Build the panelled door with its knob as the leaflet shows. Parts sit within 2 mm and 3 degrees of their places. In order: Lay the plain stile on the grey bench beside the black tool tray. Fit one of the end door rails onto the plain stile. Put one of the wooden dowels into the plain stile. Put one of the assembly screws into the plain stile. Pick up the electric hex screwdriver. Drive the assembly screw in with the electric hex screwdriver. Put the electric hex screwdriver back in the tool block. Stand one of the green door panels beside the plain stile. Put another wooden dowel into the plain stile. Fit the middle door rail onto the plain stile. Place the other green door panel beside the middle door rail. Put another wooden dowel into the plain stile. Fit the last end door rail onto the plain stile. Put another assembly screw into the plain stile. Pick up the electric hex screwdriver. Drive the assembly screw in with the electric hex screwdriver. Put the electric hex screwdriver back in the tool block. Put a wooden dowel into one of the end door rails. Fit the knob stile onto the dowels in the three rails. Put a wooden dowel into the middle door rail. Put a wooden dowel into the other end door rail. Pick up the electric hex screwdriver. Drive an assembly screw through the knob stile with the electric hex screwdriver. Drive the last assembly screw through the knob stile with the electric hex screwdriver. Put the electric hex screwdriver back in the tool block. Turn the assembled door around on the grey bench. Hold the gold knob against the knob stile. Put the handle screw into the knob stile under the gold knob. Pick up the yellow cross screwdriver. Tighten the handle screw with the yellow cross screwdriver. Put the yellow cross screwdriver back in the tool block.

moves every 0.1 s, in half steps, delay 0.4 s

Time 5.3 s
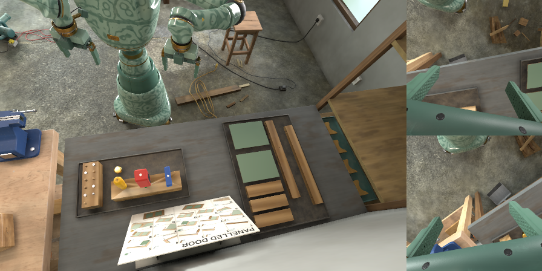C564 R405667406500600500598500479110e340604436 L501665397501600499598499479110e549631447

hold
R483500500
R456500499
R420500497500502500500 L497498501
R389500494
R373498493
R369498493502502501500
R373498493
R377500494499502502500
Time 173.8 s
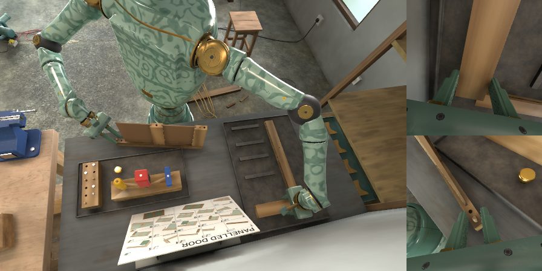C564 R433725348565571473462500408022e365669426 L616721280503600500481500598049e595625338

R435434532501496504500 L387440542496504545500
R419434541 L382436538496506545500
R409436546499498502500 L382434538494508547500
R405442551 L383436537494510547500e515498548
R402448554498498499500 L383436535495512545500
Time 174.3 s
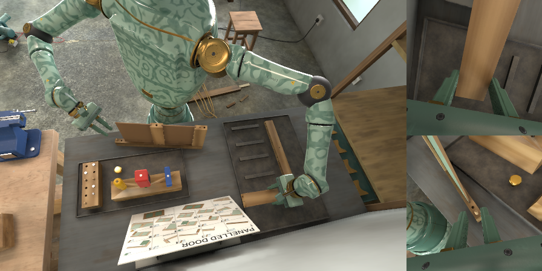C564 R425711352565571473462499407022e360662430 L596712289474597498481497598049e601618348

R399458555 L382438532495514545500
R399468557499498497500 L380438531495514545500
R400480553499498497500 L380438531496514545500
R406488549 L383438530496514545500
R430494536 L382438528496514545500
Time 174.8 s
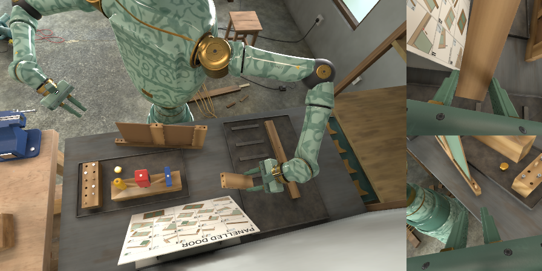C564 R401696364564572473463497407022e353648447 L565695298439579497491497600049e605614361

R453498524500498500500 L382438526499516544500
R477500511 L381440523502516543500e496536471
L382444521504514542500
L381450519507514539500
L381454519511514536500
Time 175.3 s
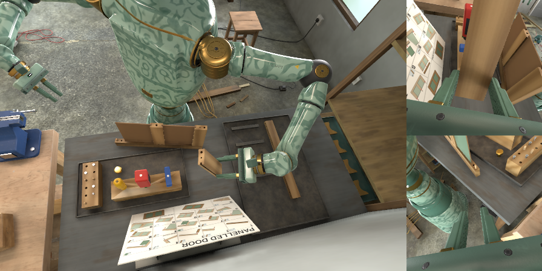C564 R379691376565571472464497407022e352640461 L534680306413550504504499600049e606618364

L378462516513512530500
L376472513513508524500
L376484513511504517500
L377494511509498512500
L383504511502492505500
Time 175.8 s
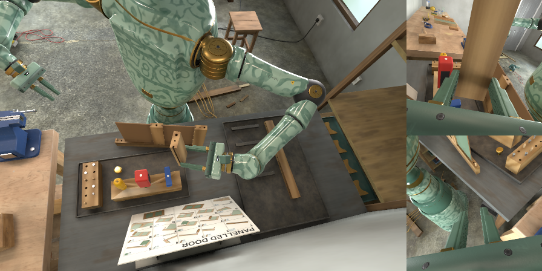C564 R377691377565571473465497407022e352639462 L503667311403517519518496598049e602626352

L394510511496486499500
L423510508489484494500
L453508507486486493500
L480504503489490494500
L493500502
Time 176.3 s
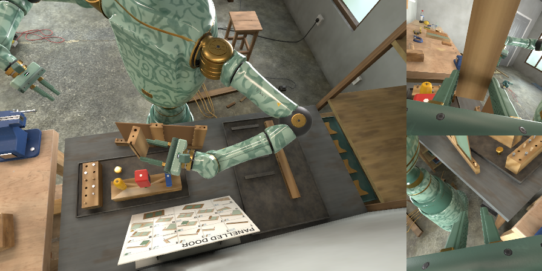C564 R377692377565571473465497407022e352639462 L471665314402505519519492598049e588629328

hold
hold
hold
B500498504
B499495510
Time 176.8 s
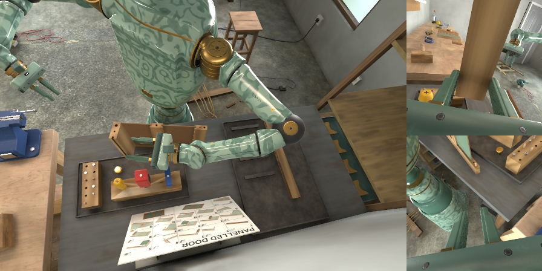C564 R377692377565571473465497407022e352639462 L462666315401511510510499600049e583631323

B498491517
B497487524
B497483532
B496479539
B496476545
B495473551
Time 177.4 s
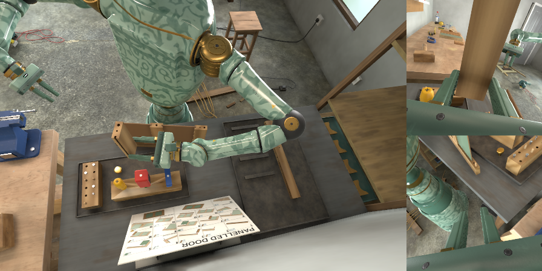C564 R377692375566571475468497405022e350639460 L464666316401510506506499600049e584631326

B495470557
B495467563
B495464568
B494462572
B494460575
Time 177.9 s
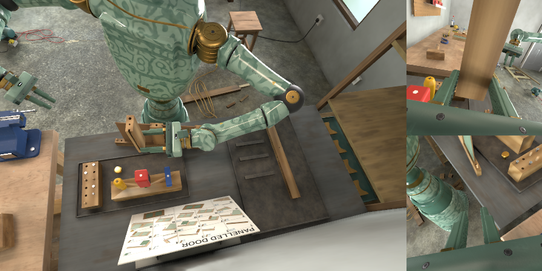C564 R376692367569571486484497401022e337639447 L472666323401510490490499600049e588631350

B494458579
B494456582
R498500499 B493455584
B493454585
B494454587
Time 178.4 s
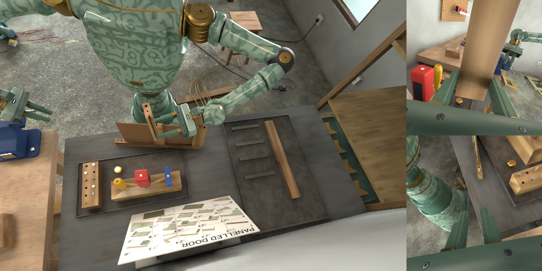C564 R379692353570571505510497401022e320639421 L482666335407510465465499594049e588631390

B494454587
B494454586
B493454585
B494455584
B494457582
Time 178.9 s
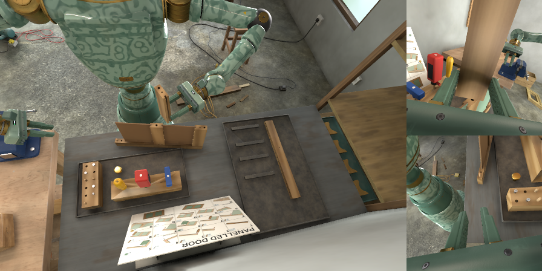C564 R386691338565571526540497408022e309639385 L490666353422510438438499578049e573631437

B494459578
B494460575
B494462571
B494465567
B495468561
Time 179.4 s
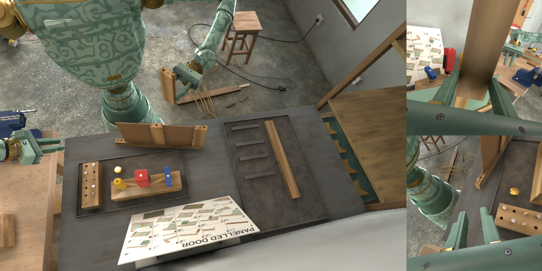C564 R397692325554571545566497425022e310639347 L491666371445510417417499555049e545631478

B496470556
B496473550
B496477544
B496481537
B497484530
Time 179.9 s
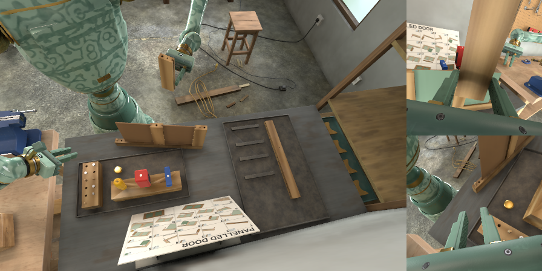C564 R408692318542571557582497443022e319639317 L489666387467510406406499533049e514631503

B497488523
B498492516
B499495508
hold
hold
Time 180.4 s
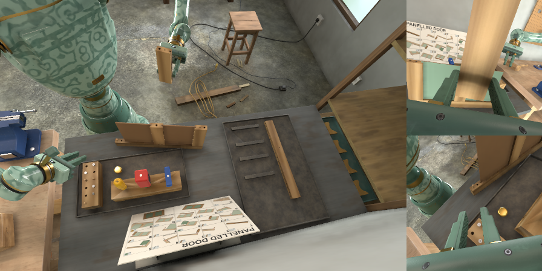C564 R416692316533571562590497456022e328639301 L486666395480510402402499520049e492631514

hold
hold
L493494485503500503500
L485490465508502507500
L473484439514504509500
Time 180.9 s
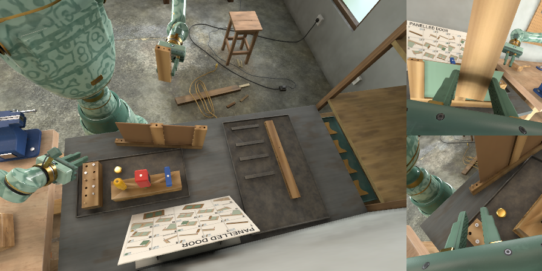C564 R417692315532571563590497457022e330639297 L485666395482511402402499518049e487631516

L465482420517504512500
L453492405519502513500
L444508401515500512500
L439534421507496505500
L443556446498492499500
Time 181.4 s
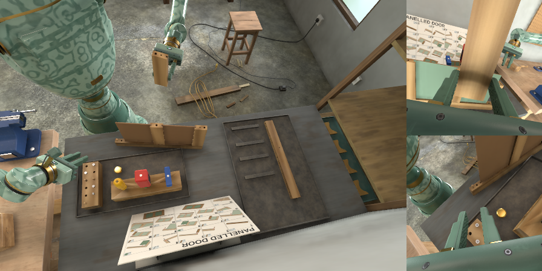C564 R417692315532571563590497457022e330639297 L480663384479518404402490519049e494632506

L445574470489488494500
L443586488483486489500
L437594497481486487500
L430596500482486485500
L418590496483486488500
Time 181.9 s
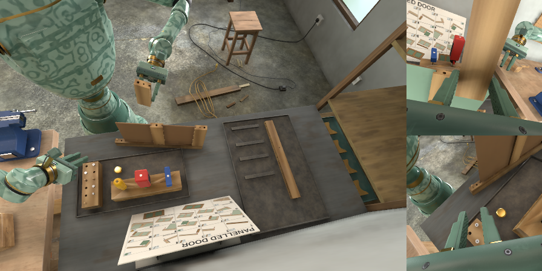C564 R417692315532571563590497457022e330639297 L467671366482522404402486516049e496652490

L410582491486488491500
L407568480492490493500
L413556469497492497500
L436542466498494499500
L467530469
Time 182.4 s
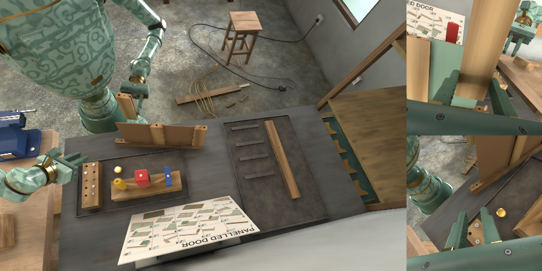C564 R417692315532571563590497457022e330639297 L449695364495508400400498505049e466689491

L491518478
hold
L501500498
hold
hold
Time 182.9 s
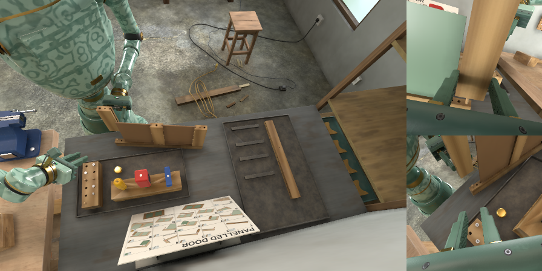C564 R417692315532571563590497457022e330639297 L432707356501505400400500499049e436701484

hold
hold
L501498503
hold
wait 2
L497502486499502497500
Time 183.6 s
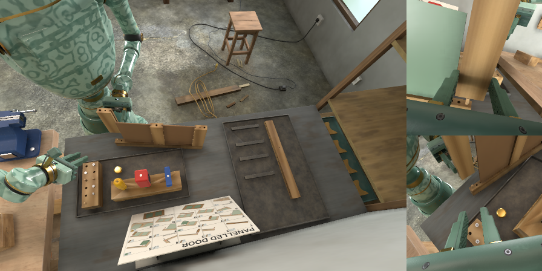C564 R417692315532571563590497457022e330639297 L433708355501505400400500499049e436702483

L496506471499502496500
L503506469
L509502480501500498500
L507500492
hold
hold
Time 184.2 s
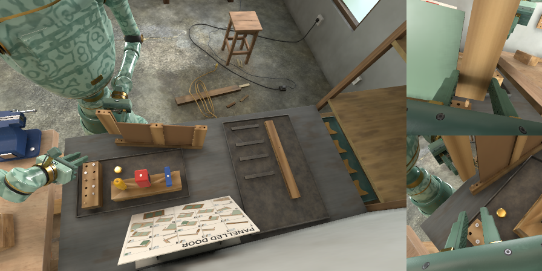C564 R417692315532571563590497457022e330639297 L432708352500505400400502500049e437702480

L500498500
hold
L504500501
L504504499
L505508498
L503510497
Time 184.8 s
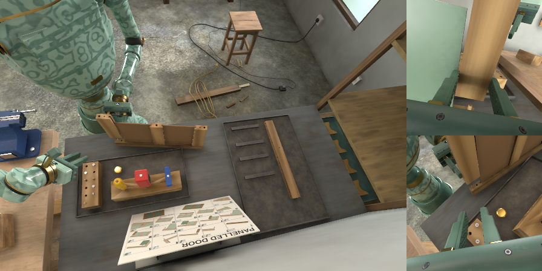C564 R417692315532571563590497457022e330639297 L434709349500505400400503500049e438702477

L503512499
L503514499
L501514498
L499512497
L501510498499498502500
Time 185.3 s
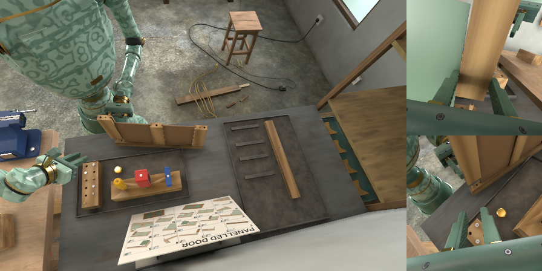C564 R417692315532571563590497457022e330639297 L434710349499505400400502501049e438702476

L504506501
L506504502499500502500
hold
L502500501499500504500
L501498503501500504500
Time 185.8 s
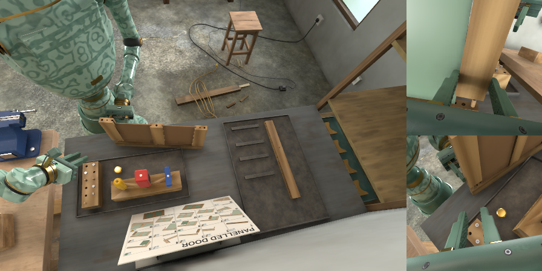C564 R417692315532571563590497457022e330639297 L435714348500505400400502500049e436703476

hold
hold
L500500500
hold
hold
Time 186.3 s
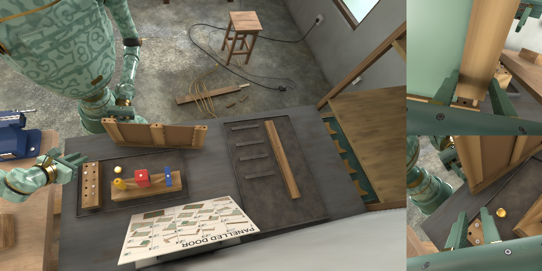C564 R417692315532571563590497457022e330639297 L436714349500505400400499500049e436703476

L500504500
L502508501
L501510503
L499510502
L500510500
L500512500
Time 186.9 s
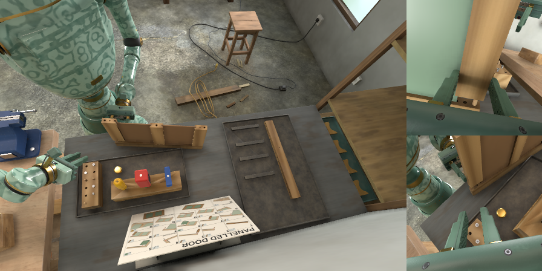C564 R417692315532571563590497457022e330639297 L436715349500505400400499500049e436703476

L500516500
L500518500502500501500
L500520500
L500522500
L500524500
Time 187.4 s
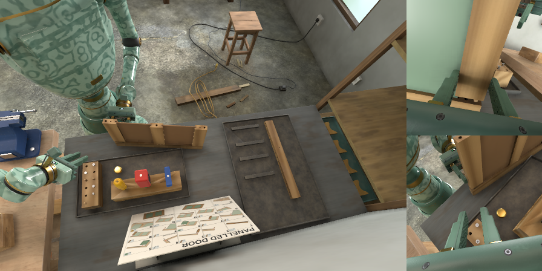C564 R417691315532571563590497457022e330639297 L436717349500504400400499500049e434703476

L500528500
L500530500
L502534501
L502536501
hold
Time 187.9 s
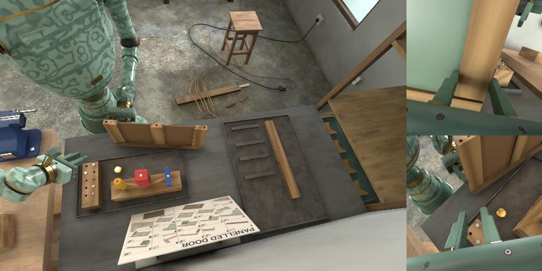C564 R417691316532571563590497457022e330639297 L436719349500503400400500500049e433703475

hold
L501528503
hold
hold
L502516501506500500500
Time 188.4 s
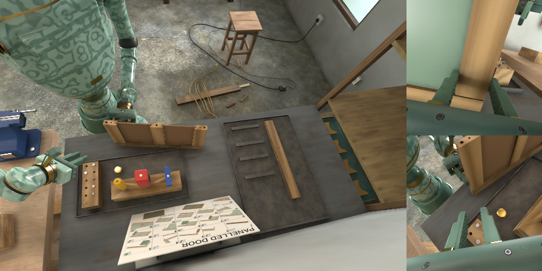C564 R416691316532571563590497457022e330639297 L436720349500501400400500500050e431703474

L500504500502500501513
L500500500500500500500
L500492500
hold
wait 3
R504516482484500509500
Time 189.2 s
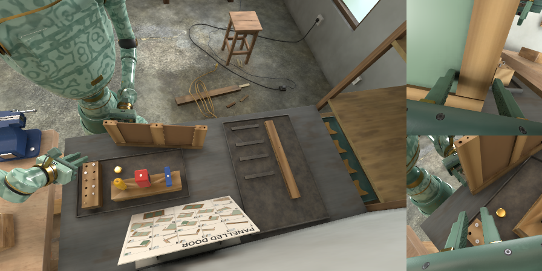C564 R417692315532571563590497457022e330639297 L436720348500500400400500500062e430703474

R511536464466498518500 L499500504
R514550448453498525500 L499498521
R513560439444498531500 L502492541498502499500
R512566436440500532500 L508478554490506499500
R508568441440500530500 L516462555479512494500
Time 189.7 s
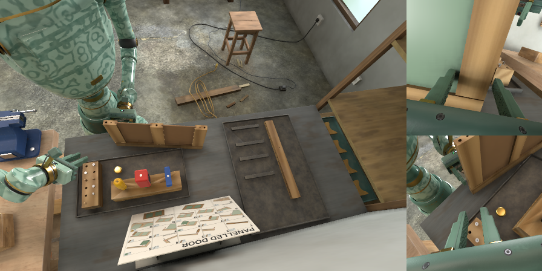C564 R417693314530574560590497457022e331639297 L436720349500501400400500500062e431703475

R505562455450502522500 L531436545467526490500
R503550469460502516500 L539414533460542488480e612478508
R501528485476500506500 L541400521466554483500e652462486
L535398515481562482500
R498500499 L524404504498566482500
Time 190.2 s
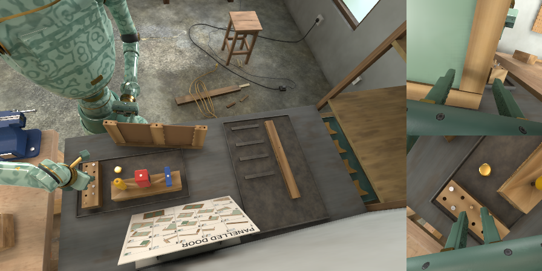C564 R420709299507598518591501459022e346641295 L437716359495494400400502505062e433702484

L514414497511566481500
L505426491521564478500
L502436488528560474500
L495446483530556470500
L492452482530554468500
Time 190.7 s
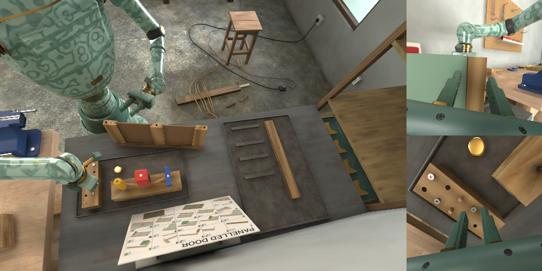C564 R420715295500600500591499459022e350643295 L446692364448477417414519548042e469690481

L488462481531550462500
L486468480530546458500
L482478479528542453500
L480486478523536447500
L480496478519530441500
